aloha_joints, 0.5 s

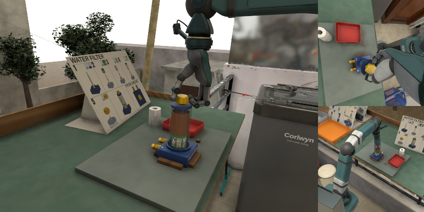R joints 5 17 77 87 145, 586 -35 188, 52 31 -80, -69 -41 -60, 26, tips 14 31 124, 23 70 96, 4 73 101. Torso joints 572. Base. Camera 477 495 351, 28 -90 -32, -95 -31 4
[0.079, 0.295, 1.336, 1.512, 2.526, 0.27, 0.014, 0.031, 0.124, 0.023, 0.070, 0.096, 0.004, 0.073, 0.101, 0.572, 0.000, 0.000, 0.000]

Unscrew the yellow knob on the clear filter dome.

[0.126, 0.350, 1.260, 1.533, 1.537, 0.12, 0.014, 0.043, 0.121, 0.023, 0.070, 0.096, 0.004, 0.073, 0.101, 0.572, 0.000, 0.000, 0.000]
